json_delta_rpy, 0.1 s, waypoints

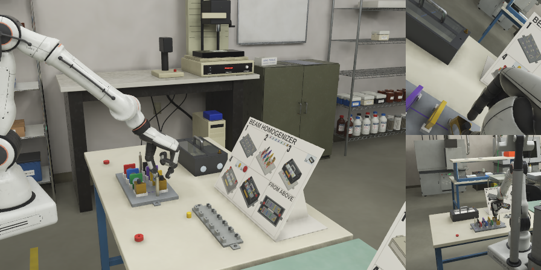R 550 -167 80, -4 0 -100, 96 -28 -4, 8, tips 20 45 176, 23 86 178, 9 63 92, -14 60 82, -31 58 74. Camera -135 -1315 625, 58 76 -29, 80 -60 0

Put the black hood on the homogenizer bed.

{"arm": {"position": {"x": 0.0, "y": 0.5, "z": 9.3}, "rotation": {"roll": 0.2, "pitch": 0.2, "yaw": -0.5}, "thumb": {"thumb_x": -0.2, "thumb_y": 0.5, "thumb_z": 0.0}, "index": {"index_x": -0.7, "index_y": 1.4, "index_z": 0.0}, "middle": {"middle_x": -1.0, "middle_y": -0.9, "middle_z": 8.3}, "ring": {"ring_x": -0.4, "ring_y": -2.2, "ring_z": 8.4}, "little": {"little_x": 1.0, "little_y": -1.9, "little_z": 5.9}}}
